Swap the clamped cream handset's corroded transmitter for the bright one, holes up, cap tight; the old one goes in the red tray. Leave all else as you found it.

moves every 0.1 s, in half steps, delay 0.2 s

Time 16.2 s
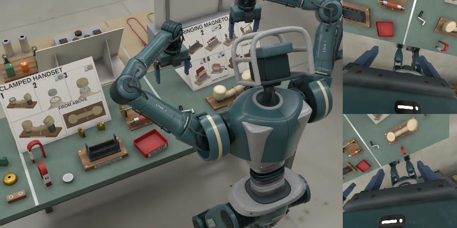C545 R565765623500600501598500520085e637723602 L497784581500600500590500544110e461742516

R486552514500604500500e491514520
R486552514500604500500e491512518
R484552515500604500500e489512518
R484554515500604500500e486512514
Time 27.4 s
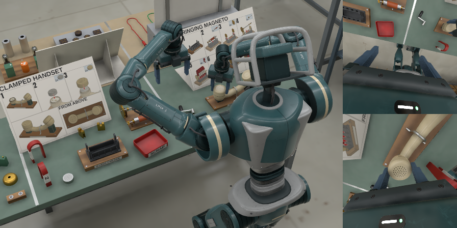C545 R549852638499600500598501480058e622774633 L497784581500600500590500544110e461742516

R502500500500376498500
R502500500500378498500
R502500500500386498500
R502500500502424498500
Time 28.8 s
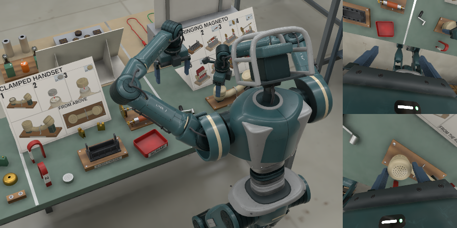C545 R549852638500600500533500595068e623778634 L497784581500600500590500544110e461742516

R500498500500550500500
R500500502500594500500e496488499
R500500500502618500500
R498500500502622502500
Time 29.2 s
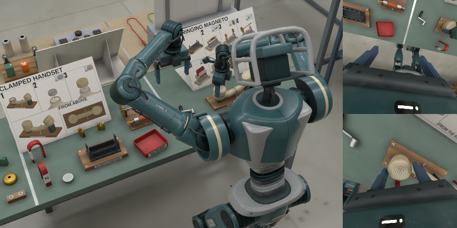C545 R549851638500600500545500589068e622777634 L497784581500600500590500544110e461742516

R500500500500622502500
R500500500500622502500
R500498500500624500500
R500500500500624500500e493484497
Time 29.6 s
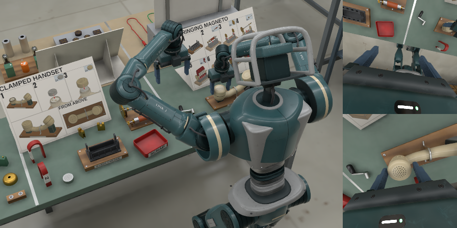C545 R549852638500600500597500524068e622775633 L497784581500600500590500544110e461742516

R500500500500622500500
R500500500502622500500
R500500500502624500500
R500500500500624500500
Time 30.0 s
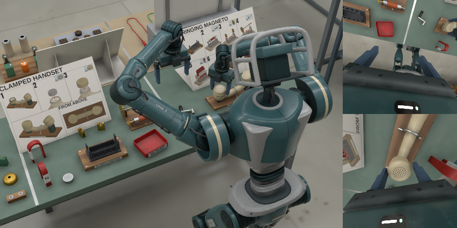C545 R549852638500600500581500441068e621773633 L497784581500600499590500544110e461742516

R500498500500624502500
R500500500502624500500e493484497
R500500500502624500500
R498500500500624500500
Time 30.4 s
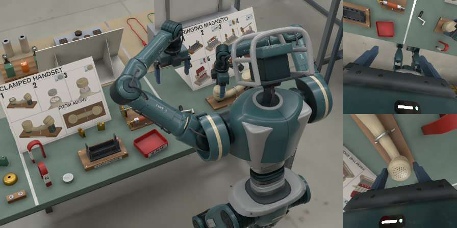C545 R549851638500600500506500400068e621772633 L497784581500600500590500544110e461742516

R500500500500624502500
R500500500500622500500e491482495
R500500500500624500500
R500498500502622500500
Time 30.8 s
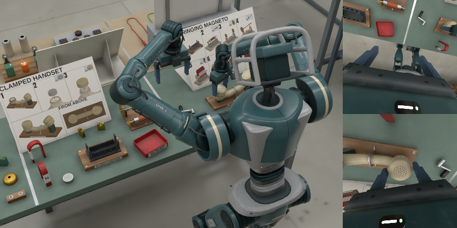C545 R549852638500600500427500432068e619769632 L497784581500600499590500544110e461742516

R500500500502624500500
R500500500500616500480
R500500500500574500500
R500500500500530500500
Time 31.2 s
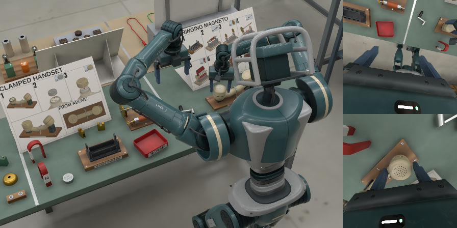C545 R549852638500600500401500514068e618765631 L497784581500600500590500544110e461742516

hold
R500500500500492500500
R500500500500450500500
R500500500500406500500
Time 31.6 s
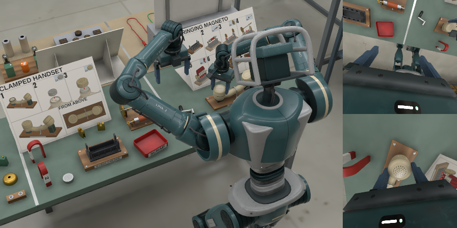C545 R549851638500600500411500546058e617764631 L497784581500600500590500544110e461742516

R502500498500382500500
R502500498500378500500e507510503
R502500498500376498500
R502500500500376498500
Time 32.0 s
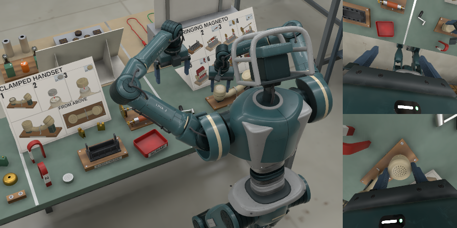C545 R549851638499600500400500492058e619767631 L497784581500600499590500544110e461742516

R502500500498378498500
R504500499500376498500
R504500499500376498500e507512503
R504500499500378498500
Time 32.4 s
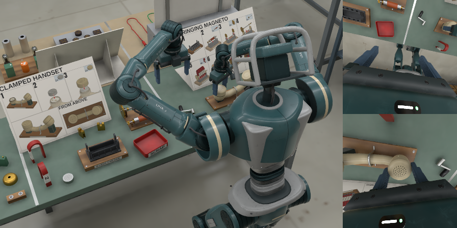C545 R549851638499600500442500418058e620770632 L497784581500600500590500544110e461742516

R504500499500378498500
R504500499500376498500e504508501
R504500501500376498500
R504500501500376498500
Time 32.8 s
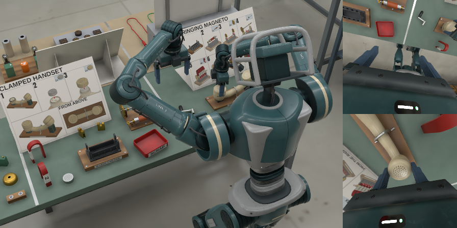C545 R549851638499600500526501404058e621772633 L497784581500600500590500544110e461742516

R504502501500376498500e502508502
R502502502500378498500
R502502502500378498500
R502502502500378498500
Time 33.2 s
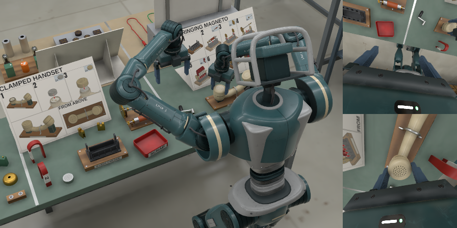C545 R549851638499600500592501460058e622774633 L497784581500600500590500544110e461742516

R502502502500376498500e500504500
R502502502500378498500
R502502502500378498500
R502502502500386498510
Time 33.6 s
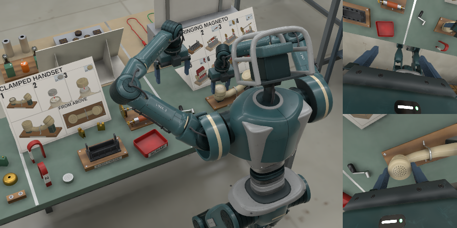C545 R549851638499600500589501545058e622776633 L497784581500600500590500544110e461742516

R500502502500424498509
hold
R500500500502494500500
R500498500502508500500
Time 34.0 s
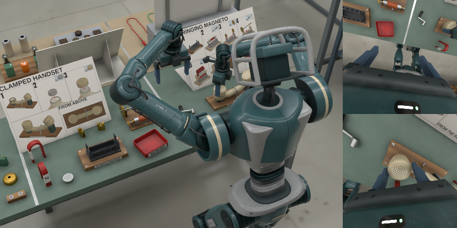C545 R549851638500600500535501594066e623778634 L497784581500600500590500544110e461742516

R500498500500550500500e496488499
R500500500500594500500
R500500500500618500500
R500500498500624500500
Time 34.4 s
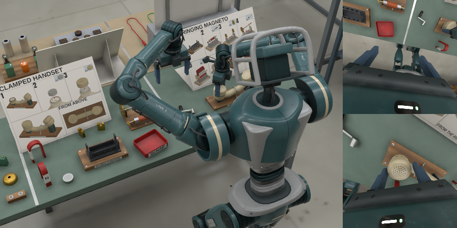C545 R549851638500600500545500589067e622777633 L497784581500600500590500544110e461742516

R500500500502626500500
R500500500502622500500
R500500500502622502500e498488498
R500500500500622502500
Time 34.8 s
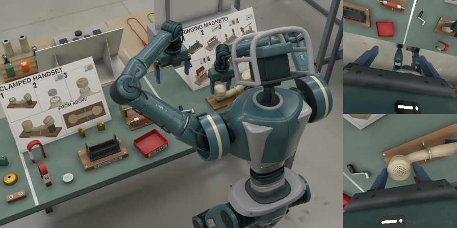C545 R549851638500600500597500523067e622776633 L497784581500600500590500544110e461742516

R500500500500624500500
R500500500500622500500e498490498
R498498500500624500500
R500498500502622500500
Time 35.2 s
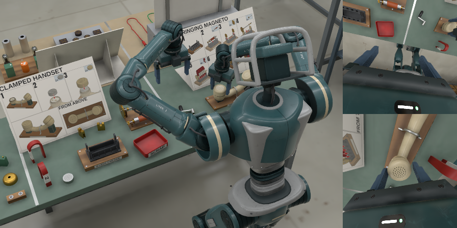C545 R549851638500600500581500441067e621774633 L497784581500600500590500544110e461742516

R500500500502624500500e495484497
R500500500500624502500
R500500500500622502500
R500500500500622500500
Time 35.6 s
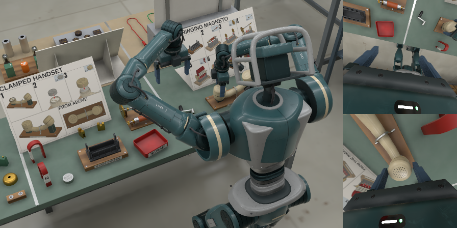C545 R549851638500600500505500400067e620771633 L497784581500600500590500544110e461742516

R500500500500624500500e489482496
R500500500502624500500
R500500500502622500500
R500500500500622500500
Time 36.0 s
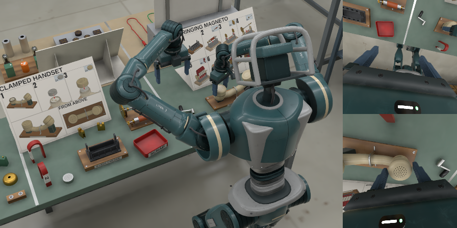C545 R549851638500600500426500432067e620769632 L497784581500600499590500544110e461742516

R500500500500626500500
R500500500500618500500
R500498500500574500500
hold
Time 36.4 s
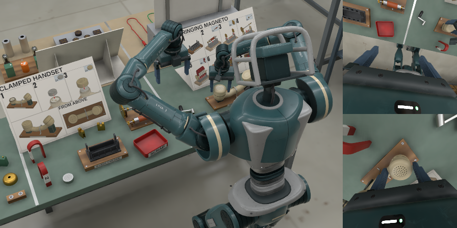C545 R549851638500600500401500514067e618766631 L497784581500600499590500544110e461742516

R500500500500504500500
hold
R500502500500500500481
hold
